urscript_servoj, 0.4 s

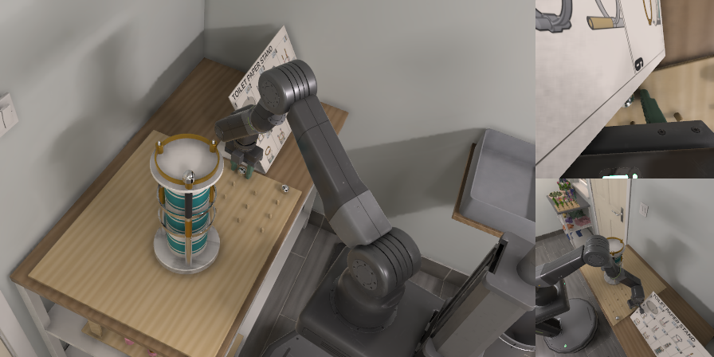R joints 20 69 69 0 41 -110, 588 -266 765, 0 0 -100, -100 0 0, 46. Torso joints 515. Base. Camera 39 702 2066, 27 -58 -76, -83 -54 11
servoj([0.3550, 1.2109, 1.2100, -0.0031, 0.7159, -1.9215])
rq_move(148)
set_torso([0.515])
set_base([0.000, 0.000, 0.0000])

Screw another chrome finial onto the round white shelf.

servoj([0.3555, 1.2119, 1.2064, -0.0013, 0.7214, -1.9236])
rq_move(255)
